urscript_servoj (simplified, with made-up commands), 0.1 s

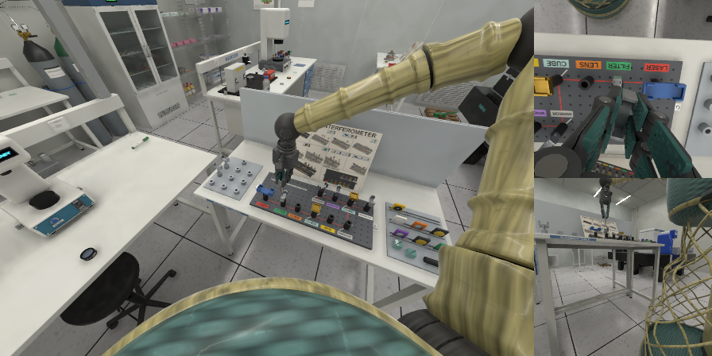R joints 131 35 43 121 -69 -57 -69, 620 -132 1047, 1 1 -100, 71 71 1, 15. Torso joints 707. Base. Camera 131 -10 1557, 70 -8 -71, -12 -99 0
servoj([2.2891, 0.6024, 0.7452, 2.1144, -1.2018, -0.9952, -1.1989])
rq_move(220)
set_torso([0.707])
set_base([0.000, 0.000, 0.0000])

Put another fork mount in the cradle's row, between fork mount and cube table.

servoj([2.3167, 0.7009, 0.7116, 2.1751, -1.2439, -1.0302, -1.3677])
rq_move(255)
set_base([0.000, 0.000, 0.0003])
